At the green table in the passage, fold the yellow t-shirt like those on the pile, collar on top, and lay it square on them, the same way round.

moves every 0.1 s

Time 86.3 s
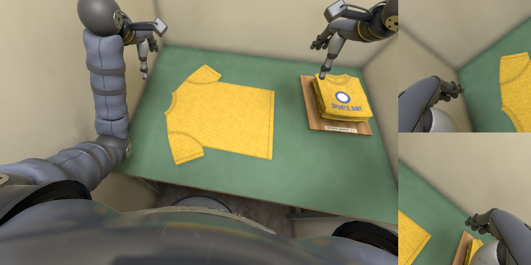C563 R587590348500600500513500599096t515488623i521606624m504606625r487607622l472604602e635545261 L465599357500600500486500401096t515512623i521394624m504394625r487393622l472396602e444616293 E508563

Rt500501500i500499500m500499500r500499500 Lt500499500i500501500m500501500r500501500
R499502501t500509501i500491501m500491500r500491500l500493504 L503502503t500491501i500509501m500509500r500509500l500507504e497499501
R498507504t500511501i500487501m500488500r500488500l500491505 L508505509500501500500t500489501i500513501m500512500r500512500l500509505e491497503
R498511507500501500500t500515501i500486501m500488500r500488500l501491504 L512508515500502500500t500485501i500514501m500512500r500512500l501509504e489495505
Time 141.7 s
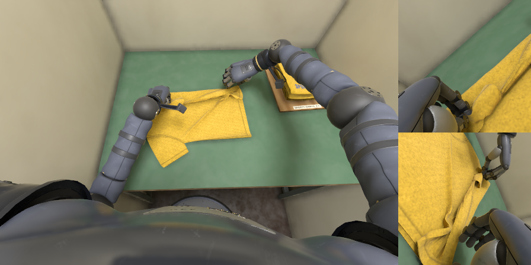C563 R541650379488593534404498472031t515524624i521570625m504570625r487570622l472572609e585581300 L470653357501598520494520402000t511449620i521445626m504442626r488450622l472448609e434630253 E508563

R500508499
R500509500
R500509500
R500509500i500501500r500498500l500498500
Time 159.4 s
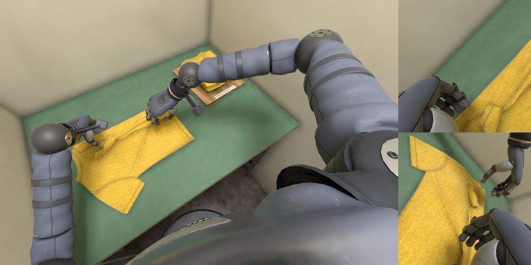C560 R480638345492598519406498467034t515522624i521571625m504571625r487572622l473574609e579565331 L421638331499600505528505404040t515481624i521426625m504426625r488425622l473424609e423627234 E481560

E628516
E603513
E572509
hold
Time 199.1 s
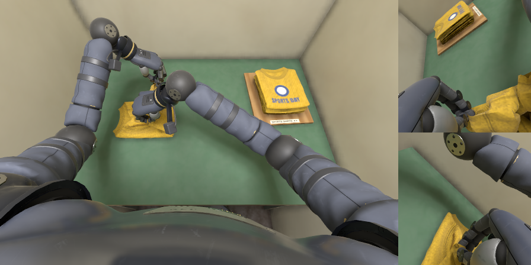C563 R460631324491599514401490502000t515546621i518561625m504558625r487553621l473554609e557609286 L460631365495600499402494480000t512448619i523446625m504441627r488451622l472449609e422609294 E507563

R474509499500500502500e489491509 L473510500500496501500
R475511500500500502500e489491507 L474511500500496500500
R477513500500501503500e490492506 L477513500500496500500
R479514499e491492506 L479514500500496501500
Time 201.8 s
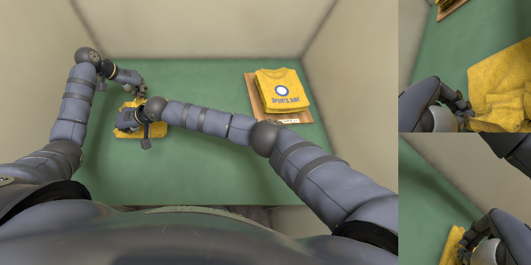C563 R439651324483598514402483505000t515546621i518561625m504558625r487553621l473554609e546600292 L439651365493600497406493465000t512448619i523446625m504441627r488451622l472449609e414612284 E507563

R498506499 L498507500t507480488m500514493
R499504500t503515493i502484494m501494497r500503501l499503500 Lt505489494i497512494m500510495r500496500l499496500
Rt501497500i502495498m500501499r500508501l500506500 Lt504507502i498500498m500502497r500490500l499490500
Rt499485504i503502500m500506500r500511500l500508500 L500500500t503520505i499492500m501496498r500492499l500488500
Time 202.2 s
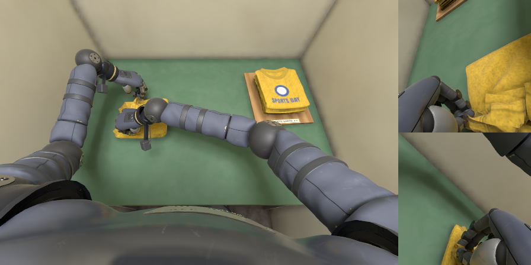C563 R439653324483598514402483505000t516546621i519561626m504558625r487556622l472557609e545601292 L439652365494600497406493465000t512448619i522446625m503440627r488447622l472445609e414613284 E507563

Rt499482504i502504500m500507500l501508500 Lt503524506i498490500m501496498r500489500
Rt499484503r500505500l500507500 Lt504523505i498492500l501494500
Rt500494501m500502500 Lt501509501i499497500
Rt500499500 Lt500501500
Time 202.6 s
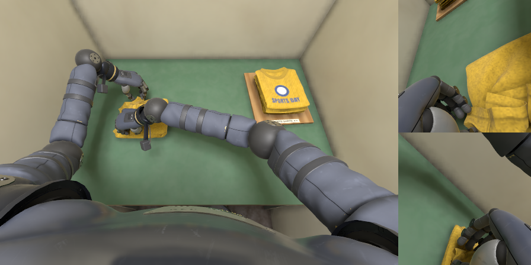C563 R439653324483598514402483505022t515528625i521565626m504565625r487564622l473566609e545601292 L439653365494600497406493465022t516473624i520436625m504436625r488436622l473435609e414613284 E507563

Rt500498500i500503500m500503500r500504500l500504500 Lt500502500i501496501m500496501r500495500l500495500
Rt500493500i500508500m500508500r500508500l500508500 Lt500506500i501493500m500492500r500492500l500492500
Rm500507500r500508500l500508500 Lt500506500m500493500
Li500496500m500496500
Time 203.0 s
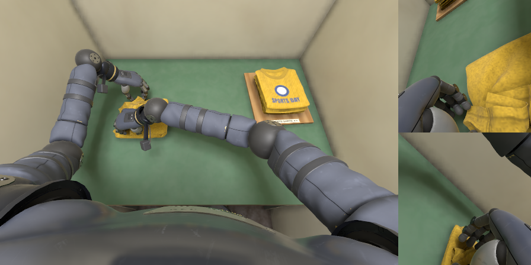C563 R439653324483598515402483505034t515522625i521572626m504572625r487572622l473574610e545601292 L439653365494600497406493465033t515477624i521430625m504429625r488429622l473427609e414613284 E507563

Ll500498500
hold
Rt500497500i500503500m500503500r500503500l500503500 L500499499t500504500i500497500m500496500r500496500l500496500
R499497500t500496500i500504500m500504500r500504500l500504500 L499497499t500505500i500495500m500495500r500495500l500495500
R498493500t500497500i500502500m500503500r500502500l500502500 L498493500t500503500i500497500m500497500r500497500l500497500
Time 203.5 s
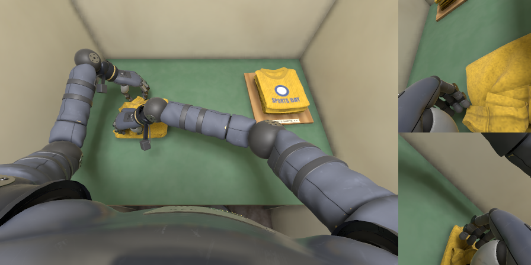C563 R438652324483598515402483505041t515519625i521575626m504575625r487576622l472578610e545600292 L438652365493600497406493465041t515481624i521425625m504425625r488424622l472422610e414613284 E507563

R498486500t500497500i500502500m500503500r500502500l500503500 L498486500t500503500i500497500m500497500r500497500l500497500
R499480500e503488510 L499480500
R501476500e506481514 L501477500
R503477500r500501500e507484512 L503476500e501497505
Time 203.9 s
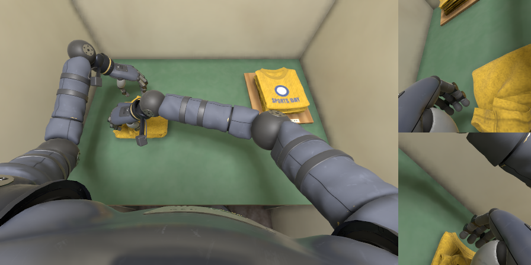C563 R438643324483597515402482504045t515517625i521577626m504577625r487577622l472580610e546596296 L438643365494600497406493465045t515483624i521423626m504423625r488422622l472420610e412611285 E507563

R503486499 L502485500
L501495500
R500499500
hold
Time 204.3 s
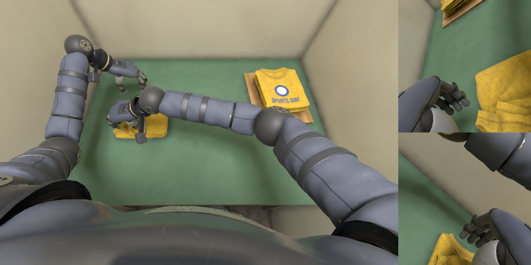C563 R439641324483598515402483505045t515517625i521577626m504577625r487578622l472580610e547594297 L438641365494600497406493465045t515483624i521423625m504423625r488422622l472420610e413611286 E507563

hold
hold
R506498500 L507498500500502500500
R513496501500499499500 L513496500500504500500
R519495502 L518495499500505500500
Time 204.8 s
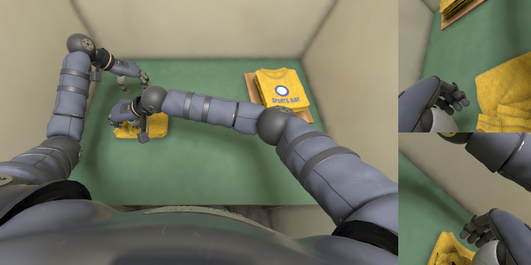C563 R441640324484598515402483504045t515517625i521577626m504577625r487578622l472580610e550593298 L441640365493600497405493468045t515483624i521423626m504423625r488422622l472420610e414611287 E507563

R523496502499499499500 L521495499500506500500
R525496502499499498500 L523496499500507501500
R526497502499499498500 L524497499500508501500
R528499502499498498500 L526499498500508500500
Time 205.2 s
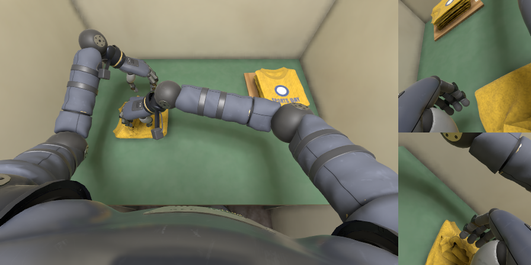C563 R452638325486598513401485503045t515517625i521577626m504577625r487578622l472580610e559593299 L451638364492600498403492478045t515483624i521423626m504423625r488422622l472420610e417610290 E507563

R529501502 L527501498500508500500
R528503502499499499500 L527503498500508500500
R527505502499499498500 L526504498500508500500
R524506502499499498500 L523505498500507500500
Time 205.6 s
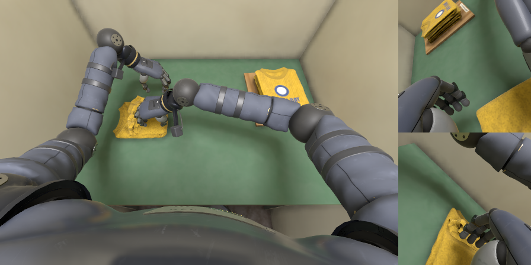C563 R464639326488598512401487501045t515517625i521577626m504577625r487578622l472580610e570592298 L462639364492600499401492490045t515483624i521423626m504423625r488422622l472420610e423611293 E507563

R522506502499499498500 L521507498500507500500
R519506501499499499500e514497499 L518507499500506500500
R515506501499499499500 L515505499500504500500
R508504501 L508503499
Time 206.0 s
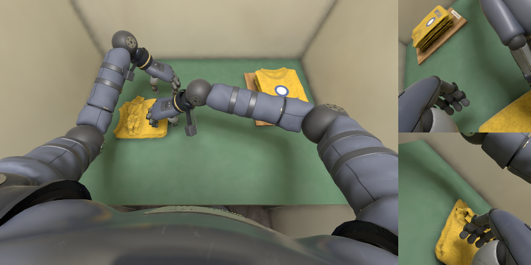C563 R473642326489599511401489500045t515517625i521577626m504577625r487578622l472580610e576592297 L470642363491600500400491499045t515483624i521423626m504423625r488422622l472420610e427611295 E507563

hold
L500500500500500500500
hold
hold
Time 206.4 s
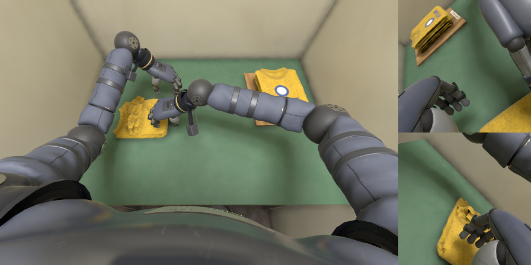C563 R473643326490599510401490500045t515517625i521577626m504577625r487578622l472580610e577592297 L471642363491600500400491499045t515483624i521423625m504423625r488422622l472420610e428611295 E507563

R501499500
R500501500t500506500i500494500m500495500r500495500l500497500 L499501499t500494500i500505500m500505500r500505500l500503500
R497503500 L497503499
R495506500m500495500r500495500l500497500 L495506499i500505500m500505500r500505500l500504500
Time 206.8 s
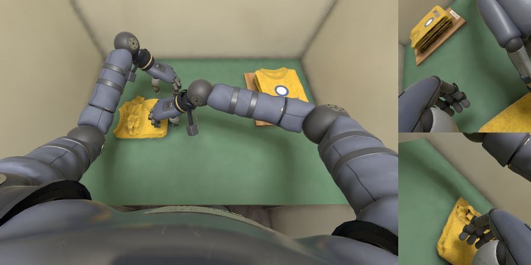C563 R473643326490599510401490500040t515519625i521574626m504575625r487575622l472579610e576592297 L471643363491600500400491499040t515481624i521426626m504425625r488425622l472422610e427611294 E507563

R494508500500500501500t500503499m500499500l500495500 L494508499t500496500m500501500r500503500l500504500
R494510500t501508498i500496499m500498499 L494509499t501491498i500505499m500502499
R495511501t500501500i499500500m500499500 L495510498t500498500i500502500m500501500
R495511501500500501500i500501500 L495512498t500502500i500499500
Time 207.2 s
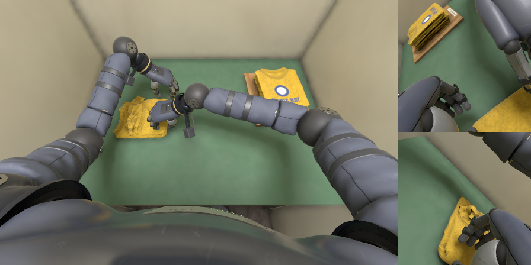C563 R470647327489599510401489500028t515526623i521569625m504571625r487572622l472573610e573594296 L468647362491600500400491499027t516472623i521431625m504429625r488429622l472426610e426612293 E507563

R495513500t500496501 L495513499
R496514500 L496513499
R497514500500500501500t500499500 L497513499
R498512500 L498513499
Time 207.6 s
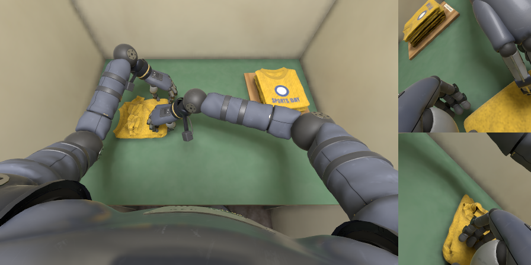C563 R469652327488599510401488500033t515523624i521571625m504571625r487572622l472573610e571597295 L466652362491600499400491499033t515477624i521429625m504429625r488429622l472426610e426613291 E507563

R498512500 L499513499
R499511500 L499511499
R500510500500500501500 L499510500
R500507500 L500507500
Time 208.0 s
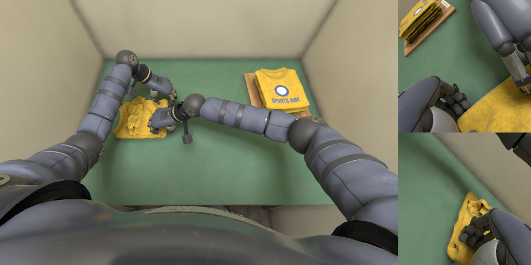C563 R468657327487599510401487499033t515523624i521571625m504571625r487572622l472573610e570599293 L466657362491600499400491499033t515477624i521429625m504429625r488429622l472426610e426614290 E507563

hold
Rr500499500
Lt499501500
hold
R501502500r501500500 Lt499501501
Ri499500500 L500502500
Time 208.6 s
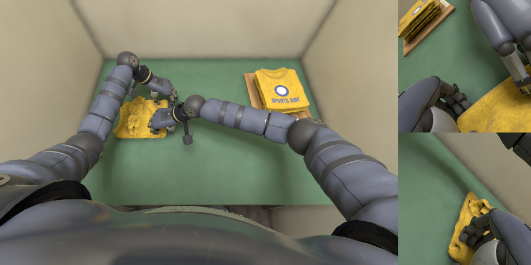C563 R468658327486598510401486500033t515523624i521571625m504571625r488571622l472573610e569600293 L466658362491600500400491499033t515477624i521429625m504429625r488429622l472426610e426614290 E507563

R500503500t500503500i500499500r500494500l500495500 L499503501t500499500i500501500m500501500r500506500l500506500
R499503500t501508499i500496500m500498500 L498503501t501492498i500505499m500503499l500507500
R499504500t501516496i500492498m500496499 L497503500t500498500i500501500m499500500r500504500l500505500
R498503500t502525492i499486496m500493498r500497500l500497500 L496503500t501490498i500504499m500502499
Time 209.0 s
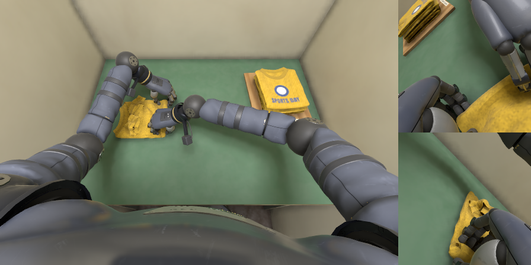C563 R467659327486598510401486500019t516533622i521567625m504568624r487566622l472568610e569600293 L465659362491600500400491499028t515474624i521431625m504430625r488434622l472433610e426614290 E507563

R499502500t503531487i499481494m500490497r500498500l500497500 L497502500t502478494i499509498m500505499
R499502501t503523490r500498500 L497502500t503467487i499517495m501509497r500501500
R499502500i500487496m501493499r500497500l500497500 L498502500t503470487i499516495m500509497r500502500l500501500
R499502500t503518492i500486496m501493499r500497500l500497500 L497502500t502480491i500513496m500507498r500504500l500503500
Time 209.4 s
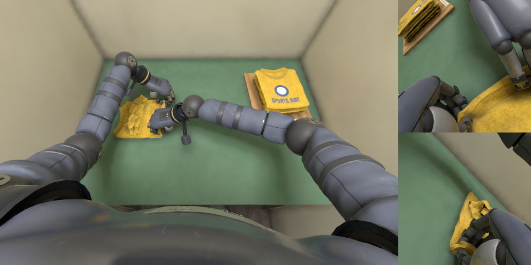C563 R466659327486598510401486499004t516543620i521562624m504564624r487563622l472565610e568600293 L464659362491600500400491499004t516456619i520438623m504437623r488435622l472433610e425614290 E507563

R499502500t503519491i500485495m501492498r500497500l500497500 L497502500i500514496m500506499l500504500
R498502500t503520490i499484495m500492498r500496500l501497500 L497502500t503481490i500515495m500506499r500503500l500504500
R498503500t503521489i499483494m500491497l501497500 L496502500t502480490i499516495m501507499r500503500l500503500
R498503500t503522489 L496503500i499517494m501507498r500503500l500503500
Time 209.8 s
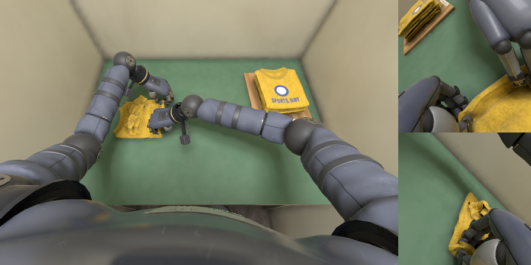C563 R465659327486598510401486499003t516543620i520561624m504562624r487560622l473561610e567600294 L463659362492600500400492499003t517456620i521438624m504439624r488440622l472438610e424614290 E507563

Ri500483494m500491497r500497499l500498500 L496503500t502479490m500508498
Lt502478489i499518494r500502500
Rt503523488i500482493 Ll500501500
Rm501491497r500498500l500499500 Lt502478488i499519494m501508497r500502500l500502500
Rt503524488 Lt503477488m501509497
Rr500498500 Lr500502500
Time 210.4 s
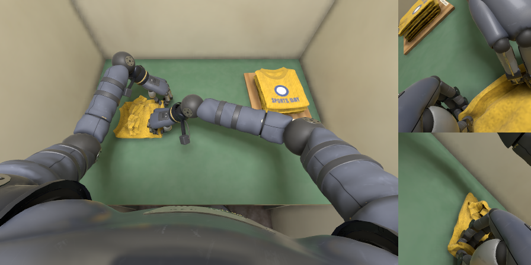C563 R465659327486598510401485500003t516543621i521560625m504561625r487558622l473559610e567600294 L462659362492600500400492499002t517456621i521438625m504440625r488443622l472441610e424614290 E507563

Rl500499500 Li499520493l501501500
Ri499482493r500497499 Lt503475487l501501500
Lm501509496r500501500
Rm500490496 Li499520492r500501500l500501500
Rt503525487 Li499521492m500510496l500501500
Ri499481493 Lm500510496r500501500
hold
R499501499500500499500l500499500 L499500500t503474486l500501500
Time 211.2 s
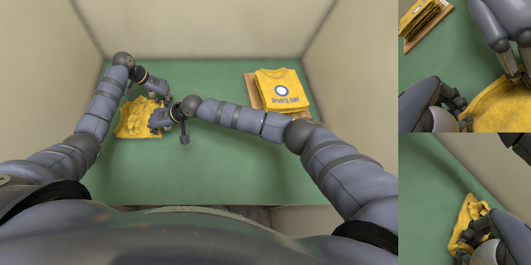C563 R465658327485598510401485500003t516542621i523560625m504561625r487557622l472558610e567600294 L462659362492600500400492499002t516456621i519438625m504441625r488445622l473443610e424614290 E507563

R498497499t503526487 L498495500500500500500
R497493499500499498500r501498500 L497491500500500499500
R496490499i497481492m501490496r501498500 L496489500r500501500
R495487499500500498500l500499500 L496487500500500499500m501510496
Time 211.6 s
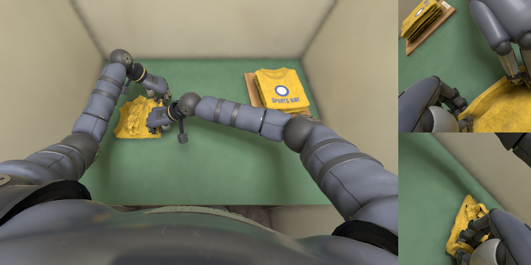C563 R464656327487599510401487499002t517543621i523560625m504561625r487556622l472557610e567598294 L462655361492600500400492499002t516456621i519438626m504441625r488446622l473444610e423613290 E507563

R495485499500500497500t503526486i497480492m500489496r500498499 L496485500500500498500
R496483499500500497500 L496483501500500498500i501522492
R497482499500500497500 L496482501500499498500e499499501
R497481500500500496500t503527486i499479492r500498500e496485510 L497482500500499497500t503473486l500501500
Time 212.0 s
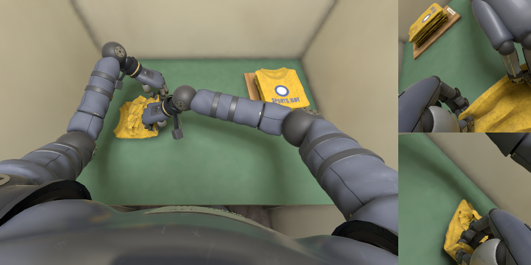C563 R463649327492599511400492499002t516542622i521560625m503559625r487555622l472556610e565595297 L460648362495600500400495499002t517456622i522439626m505441625r488446622l473444610e422612290 E507563

R497480499500500496500l500499500 L498481500500500497500m500511495
R498479499500500495500 L497480500500500497500t502472485r500501500
R498478499500499495500t503528485i499479491m502489495r500498500 L498478500500500496500i497522491
R499477500500499494500l500499500 L498478500500499496500l500501500
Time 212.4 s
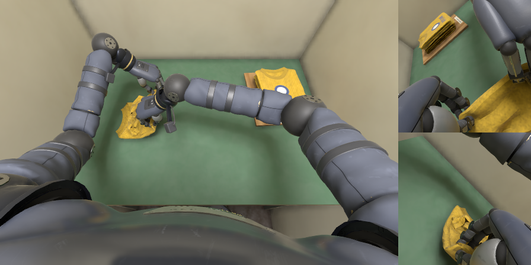C563 R462641326498599511400498498002t516542622i521560626m503560625r487555622l472555610e563588302 L459641362500600500400500498001t518456622i523439626m504441625r488447622l473445610e420611291 E507563

R500477500500500494500 L499477501500499496500
R500477499500500494500 L500477501500499495500
R501476499500499493500t502529485 L501477500500499495500
R504476500500498493500 L502477500500499495500
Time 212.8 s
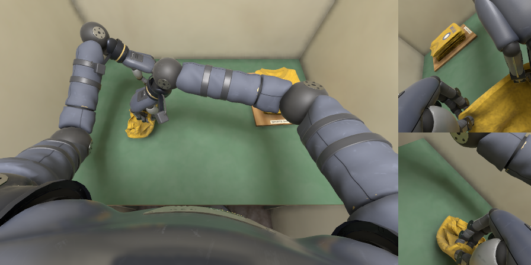C563 R462629326508599511400508497002t518542622i524559626m505560625r487555623l472555610e559580305 L459629362508600500400508497001t517456622i522439626m504441625r488447622l472446610e419609292 E507563

R506476500500498493500e495475509 L504476500500499494500e494494503
R508476500499498492500r500498499e497467510 L507477500500498494500e492493503
R510476500499498492500e497467509 L508477500500498494500
R512478500500498491500 L509478500500498494500
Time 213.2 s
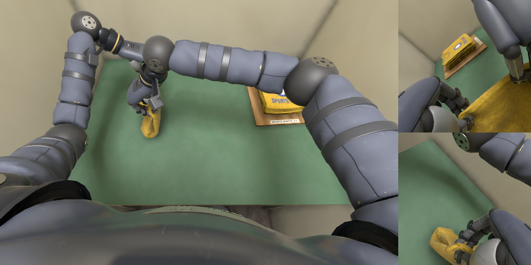C563 R466619327519598511402520494002t518542622i524559626m505559625r487554622l472555610e558568309 L462619362516599501401516494001t517456622i522439626m504440625r488447622l472446610e418607294 E507563

R513479500500498491500 L511479500501498493500
R513479501499498492500r501498499 L511480501501497493500
R513480501499498492500 L510482501500497494500
R512482500500498493500 L510483500500498494500
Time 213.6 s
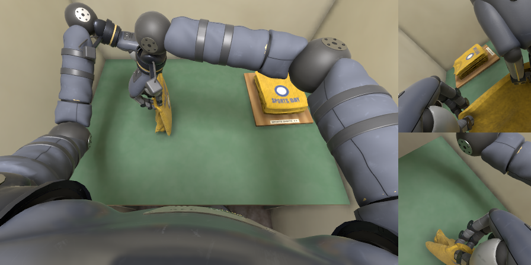C563 R472611327529595511405530491002t518542623i524559626m505559625r487554622l472555610e557560310 L466611362525597502403525491001t517456622i522438626m504440625r488447622l472446610e420607295 E507563

R512484500500498493500 L510484500501498495500
R511485500500498493500 L509485500501498495500
R510486500500499494500 L508487500501498495500
R507491500500499496500 L506491500
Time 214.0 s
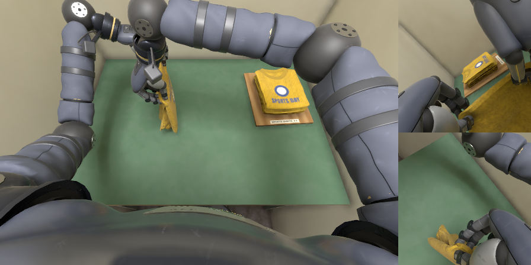C563 R477604327538592512409540489002t518542623i524559626m505559625r487554622l472555610e557554311 L470605362532595504406532489001t517455622i522438626m504440625r488447622l472446610e422608296 E507563

R504496500 L503496500500499499500m500512495
R501499500500500499500
L500500500m501512495
hold
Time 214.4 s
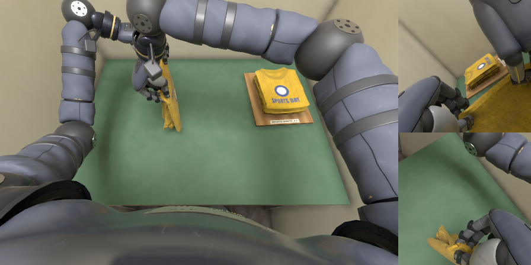C563 R478602327541590512410542488002t518542623i524559626m505559625r487554622l472555610e557553311 L472603362534594504407534488001t517455622i522438626m503441626r488447622l472446610e422608296 E507563

hold
hold
R500500499
hold
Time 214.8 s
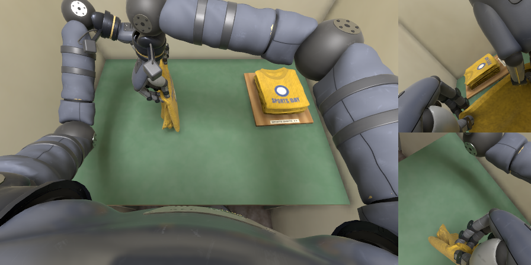C563 R478602327541590512410542488002t518542623i524559626m505559625r487554622l472555610e557553311 L472603362534594504407534488001t517455622i522438626m504440626r488447622l472446610e422608296 E507563

hold
hold
R500496499e500494500 L500495500e501496501
R500488499e500486500 L500488500e501489501
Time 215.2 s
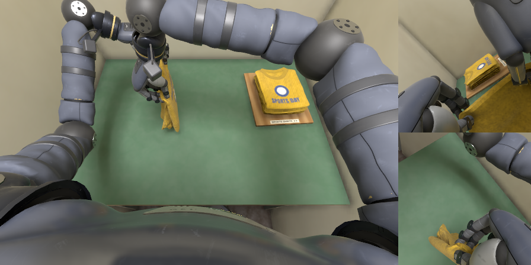C563 R478602327541590512410542488002t518542623i524559626m505559625r487554622l472555610e557553311 L472603362534594504407534488001t517455622i522438626m504440626r488447622l472446610e422608296 E507563

R500480500e500480500 L500480500e501482501
R500474499e500477500 L500475499e500478502
R500476499e500478500 L500476499e500478501
R500478500e501479500 L500478500e500478500
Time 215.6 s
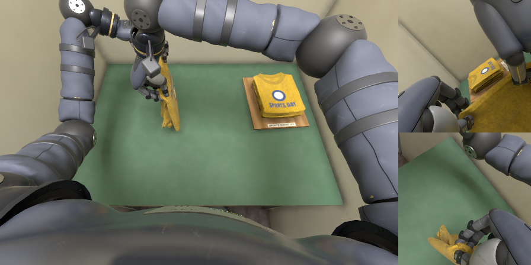C563 R478600327541590512410542488002t518542623i524559626m505559625r487554622l472555610e557551311 L472601362534594505407534488001t517455622i522438626m504440626r488447622l472446610e422606297 E507563

R500478500e501478500 L500478501e500478500
R500480500e501479500 L500480500e500479500
R501487499e501483500 L500487500e500483497
R501495499 L500495500
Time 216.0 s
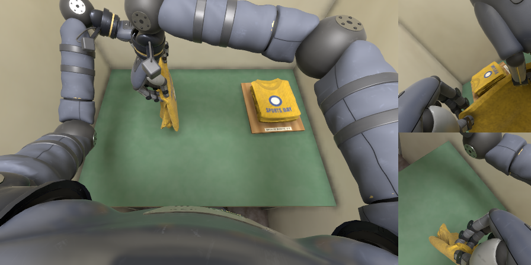C563 R478602327541590512410542488002t518542623i524559626m505559625r487554622l472555610e557552311 L472602362534594504407534488001t517455622i522438626m504440626r488447622l472446610e422608296 E507563

hold
hold
hold
R500499500
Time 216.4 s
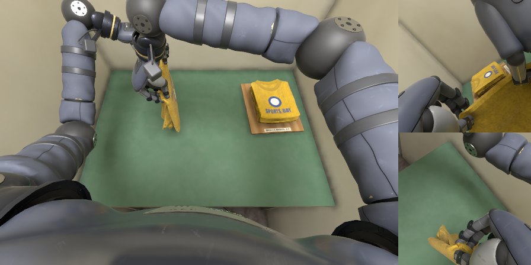C563 R478602327541590512410542488002t518542623i524559626m505559625r487554622l472555610e557553311 L472603362534594504407534488001t517455622i522438626m504440626r488447622l472446610e423608296 E507563

hold
hold
hold
hold
hold
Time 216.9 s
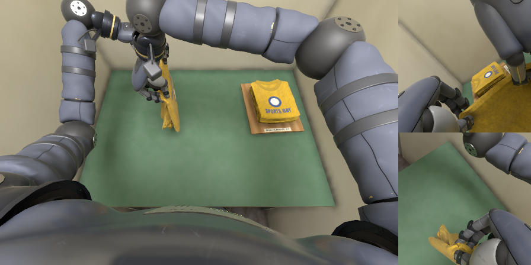C563 R478602327541590512410542488002t518542623i524559626m505559625r487554622l472555610e557553311 L472603362534594504407534488001t517455622i522438626m504440626r488447622l472446610e422608296 E507563

hold
hold
hold
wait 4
B502500495
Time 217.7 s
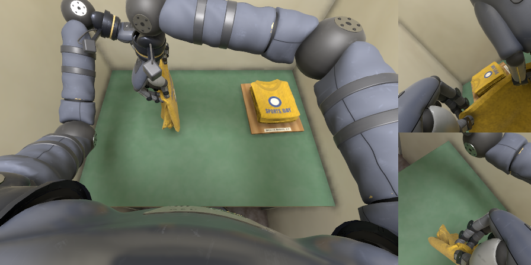C563 R478602327541590512410542488002t518542623i524559626m505559625r487554622l472555610e557553311 L472603362534594504407534488001t517455622i522438626m504440626r488447622l472446610e422608296 E507563

B507500481
L502500501 B513500463
B517499449
R504501503 B518499445
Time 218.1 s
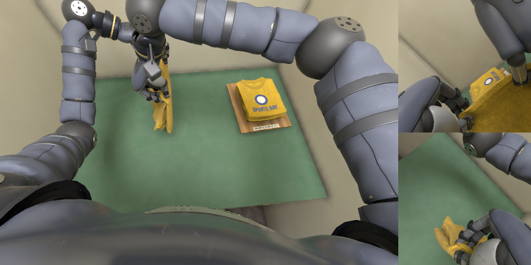C563 R478602327541590512410543488002t518541623i524559626m505559625r487554622l472555610e555553311 L472603362534594504407534488001t518455622i522438626m504441626r488447622l472446610e421608293 E507563

L503500501 B516499452
Rt502530484 B512500467
B505500486
R496498496 L495498497
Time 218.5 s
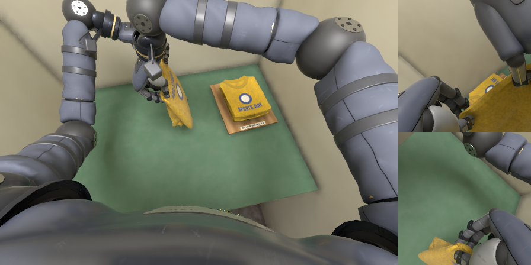C563 R478602327541590512410542488002t518541623i524559626m505559625r487554622l472555610e556553311 L472603362533594504407534488001t518455622i522438626m504441626r488447622l472446610e422608296 E507563

hold
hold
hold
hold
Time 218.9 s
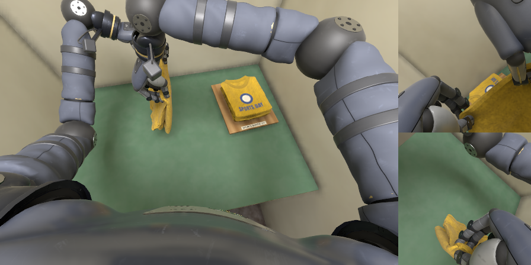C563 R478602327541590512410542488002t518541623i524559626m505559625r487554622l472555610e557553311 L472603362534594504407534488001t518455622i522438626m504441626r488447622l472446610e422608296 E507563

hold
hold
hold
hold
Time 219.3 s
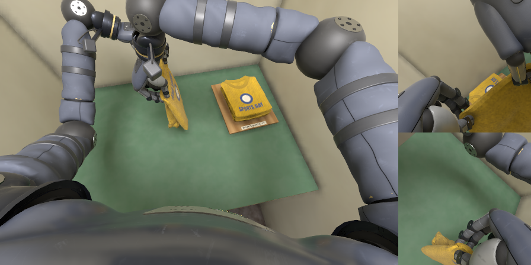C563 R478602327541590512410543488002t518541623i524559626m505559625r487554622l472555610e557553311 L472603363534594504407534488001t518455622i522438626m504441626r488447622l472446610e423608296 E507563

hold
hold
hold
hold
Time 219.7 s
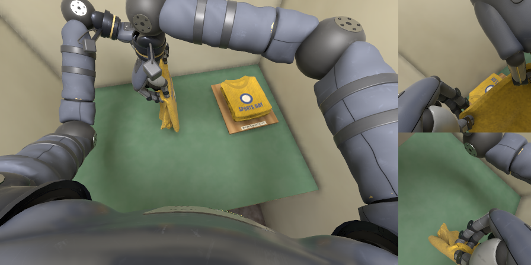C563 R478602327541590512410542488002t518541623i524559626m505559625r487554622l472555610e557553311 L472603362534594504407534488001t518455622i522438626m504441626r488447622l472446610e422608296 E507563

hold
hold
hold
hold
